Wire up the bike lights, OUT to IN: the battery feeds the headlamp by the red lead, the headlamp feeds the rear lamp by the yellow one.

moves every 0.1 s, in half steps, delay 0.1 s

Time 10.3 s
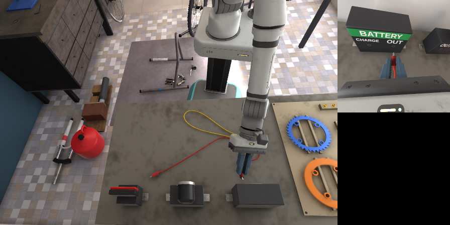C558 R539679292481566428403474502012e547558381

R497500503504502501500
R496500501509504502500
R496498499513506503500
R496500499517506502500
R498500499516504500500
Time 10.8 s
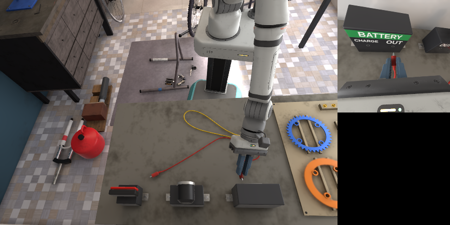C558 R539679291478570432404473503012e548557382

R498502499516502498500
R498502499512502497500
R498502500510502498500
R499502502508500498500
hold
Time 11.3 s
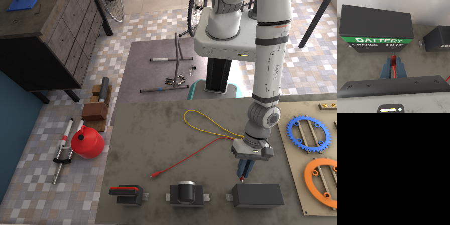C558 R539678289477579443404474502012e548557382

R497502505
hold
R497502505
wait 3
R497502505
R496502501
R498502499500502500500
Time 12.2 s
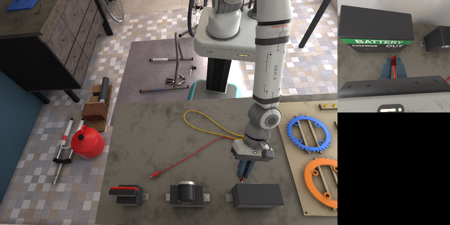C558 R539678289478580444403474502012e548557381

R498502499
R498502499
R497502497
R499502494
R498502492
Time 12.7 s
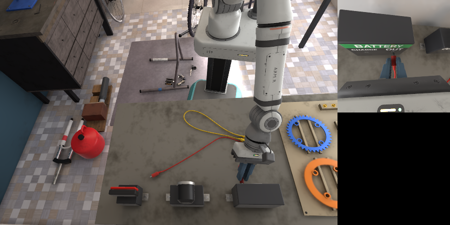C558 R538678286477580444403474502012e548558381

R499502494
R498500490
R499500488
R500500484
R499498478
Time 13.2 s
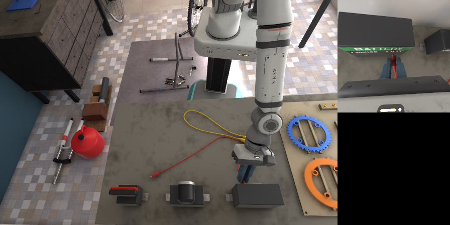C558 R538678285477581446403474503012e548560380

R500498473
R497500472
R497500470
R496502468
R499500469
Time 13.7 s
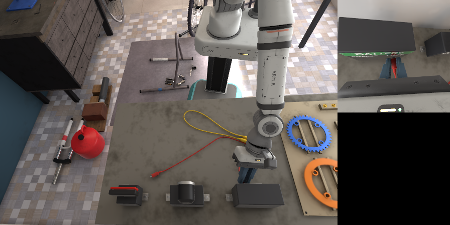C558 R538678283477581446404474503013e547562378

R499500471
R498500466
R497506497498500499500
hold
hold
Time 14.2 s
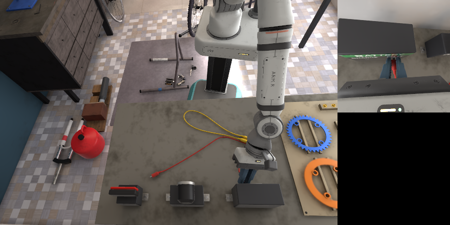C558 R538678283477581446403474502012e547562378

hold
hold
hold
R496504501500500500500
hold
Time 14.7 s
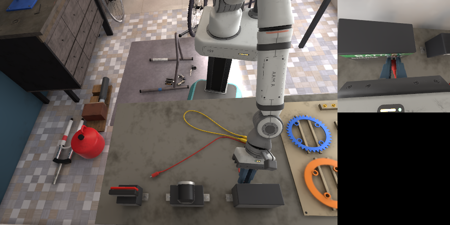C558 R538678283477581446403474502012e547562378

hold
hold
R496504501500500500510
R496504501500500500507
hold
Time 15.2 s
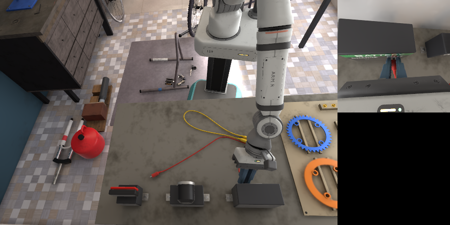C558 R538678283478581446403475502012e547561379

hold
R501504504498500500500
R500504510496500501500
R501504520494500501500
R500502533
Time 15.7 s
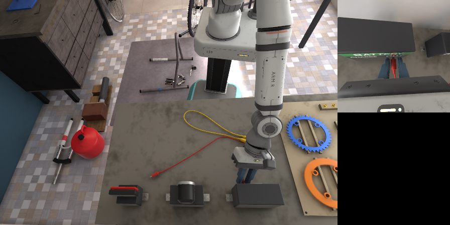C558 R538679283477580445403474502019e547561379

R499504537
R497508530
R494510518
R494508510
hold
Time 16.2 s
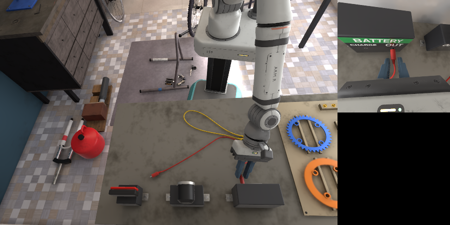C558 R538680289477580444403474503019e548558381

hold
hold
R498502509
R498504515
R498504515
hold
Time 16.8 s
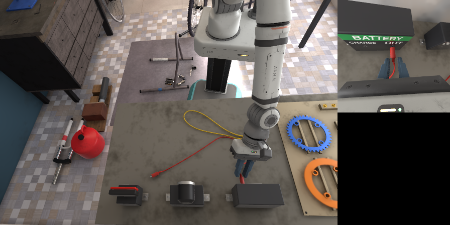C558 R538680290477580444403474503019e548558381

hold
R497502505500498500481
hold
hold
hold
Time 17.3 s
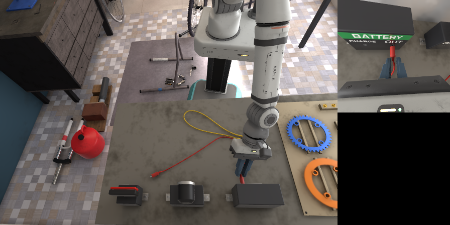C558 R538680291477580444403474502009e547558381

hold
hold
hold
R498500500
R499498496
R500496492
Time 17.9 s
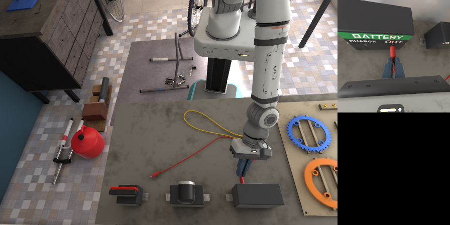C558 R538680291477580445403474502006e547558381

R499496486
R500496482
R499496478496500499500
R498498474
R495500470
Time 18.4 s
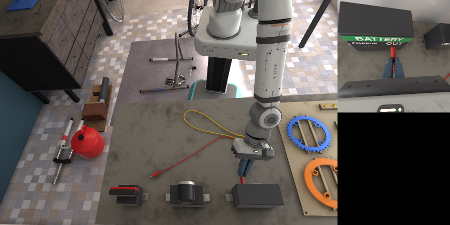C558 R539678290477580445404474502005e547558381

R493504473
R494500468
R495498464
R494498460
R495508497500500500500
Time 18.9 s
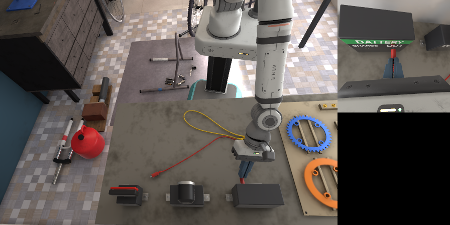C558 R539678289477582447403474502003e547559380

hold
hold
hold
hold
hold
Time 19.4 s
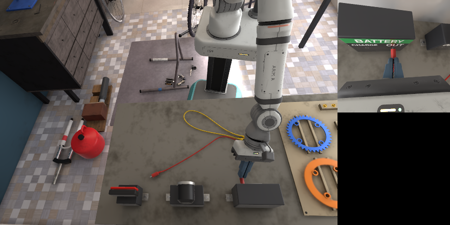C558 R539679289477582447403474502002e547559380

R497504497
R498504499
hold
hold
R496504501500500500517
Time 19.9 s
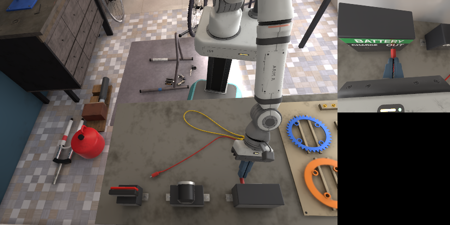C558 R539679289477582447403474502002e547559381

R497504505
hold
R497504503498500500500
R499504504496500501500
R502500510494498501500
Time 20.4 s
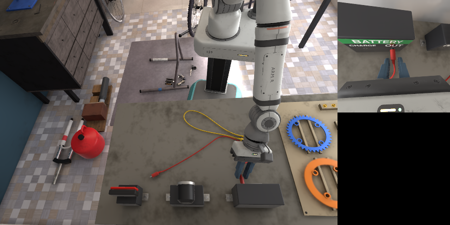C558 R538680289478582447403475502019e547558381

R500500510490498502500
R496504507488498503500
R496506507486496503500
R498506507484494502500
R498506507482494502500
